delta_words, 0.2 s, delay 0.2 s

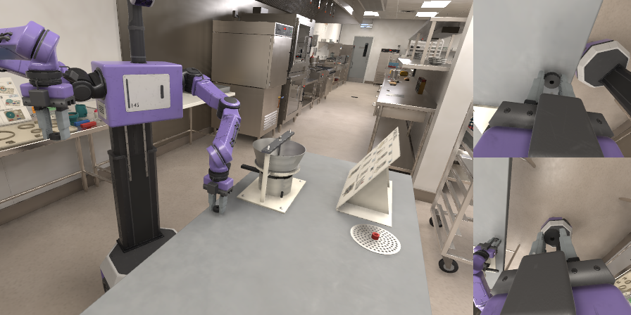R -438 238 660, 0 100 0, -100 0 -5, 31. L -35 551 841, 0 100 0, -88 0 48, 31. Base. Camera 567, 2 38 92, 100 -6 0

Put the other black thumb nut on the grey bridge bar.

R right 54 down 8 away 37 ccw 12 close 10 L right 4 up 65 away 15 ccw 2 close 10 B500500500
